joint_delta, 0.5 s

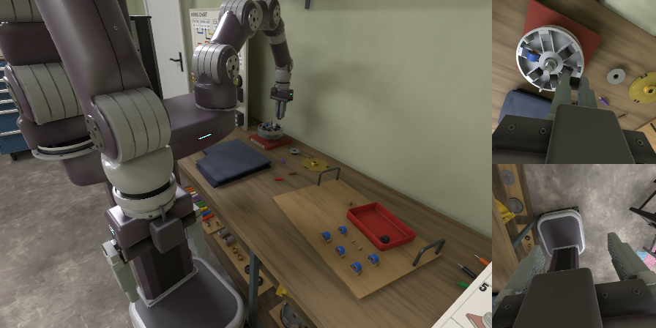R joints -3 15 26 114 0 25 3, 375 -170 236, 0 0 -100, 0 -100 0, 94. L joints 105 47 26 67 0 40 -10, -67 655 152, -1 0 -100, 100 8 -1, 14. Torso joints 796. Base. Camera 627 -252 555, -61 60 -51, 70 72 1

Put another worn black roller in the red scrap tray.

R500500500500501501499500 L370374584653506395432486 B500500500
